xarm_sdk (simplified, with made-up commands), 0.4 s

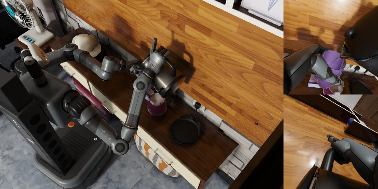R 476 -493 512, 100 -5 0, -1 -30 95, 0, tips 67 95 78, 24 31 70, 6 34 61, -13 45 70. L 451 -382 283, 7 -78 -63, -100 -9 0, 86, tips 17 6 124, 28 -100 126, 6 -93 126, -17 -92 121. Camera -356 -951 1371, 49 37 -79, 55 -84 -5
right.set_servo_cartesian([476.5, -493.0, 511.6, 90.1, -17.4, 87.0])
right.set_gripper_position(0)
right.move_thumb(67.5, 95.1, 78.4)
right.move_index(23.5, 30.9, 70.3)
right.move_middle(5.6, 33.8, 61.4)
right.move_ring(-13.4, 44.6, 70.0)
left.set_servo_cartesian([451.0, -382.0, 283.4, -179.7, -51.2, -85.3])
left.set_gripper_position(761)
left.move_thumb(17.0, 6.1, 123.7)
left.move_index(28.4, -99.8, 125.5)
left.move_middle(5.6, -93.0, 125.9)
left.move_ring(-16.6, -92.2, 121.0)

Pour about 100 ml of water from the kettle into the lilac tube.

right.set_servo_cartesian([475.4, -491.8, 514.1, 91.5, -16.3, 86.6])
right.move_thumb(66.8, 95.4, 79.7)
right.move_index(23.5, 32.0, 66.1)
right.move_middle(5.6, 36.2, 57.0)
right.move_ring(-13.5, 45.0, 67.3)
left.set_servo_cartesian([450.1, -380.7, 285.2, -179.5, -51.4, -85.5])
left.set_gripper_position(627)
left.move_thumb(18.1, -14.0, 126.7)
left.move_index(32.4, -91.8, 127.5)
left.move_middle(3.6, -83.1, 125.8)
left.move_ring(-16.8, -93.2, 121.1)
